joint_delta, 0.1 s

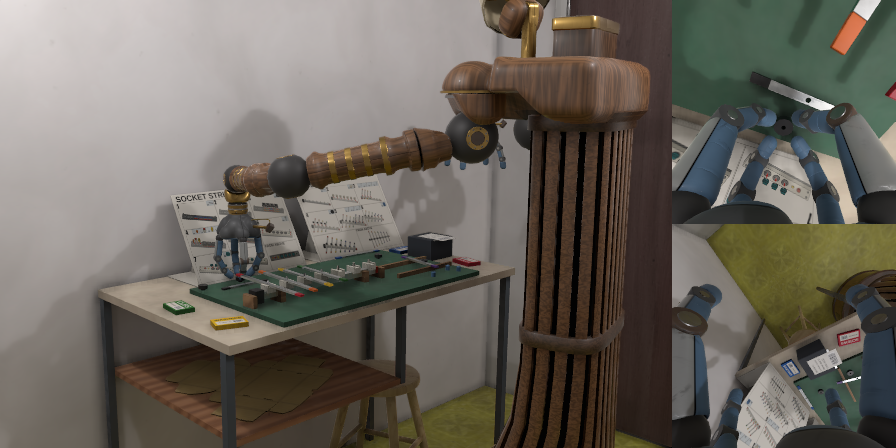R joints 102 116 -94 106 114 -79 -89, 451 -678 318, 0 0 -100, 0 100 0, 195, tips 0 -110 179, 109 0 179, 0 109 179, -109 0 179. L joints 36 78 -92 73 79 -85 0, 811 250 45, 0 0 -100, -80 60 0, 36, tips 0 28 179, 28 0 179, 0 -28 179, -28 0 179. Torso joints 343. Base. Camera -612 1918 573, 53 -83 -17, -84 -54 0

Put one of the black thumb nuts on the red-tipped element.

L499493498497494506499493t500495500i494500500m500505500r506500500 B500500500
